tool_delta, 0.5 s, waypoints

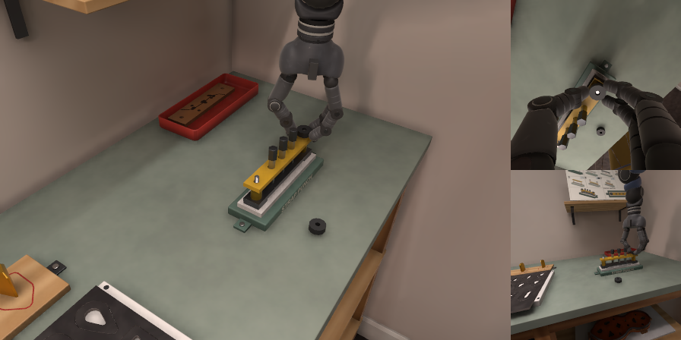R 109 446 697, 0 100 0, 100 0 -6, 22, tips 0 -23 176, 15 22 178, -15 22 178. Base. Camera 1403, 2 62 78, 100 -4 0

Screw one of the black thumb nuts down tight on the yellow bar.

R502502501501500611479t500526488i500481493m500478491 B500500500
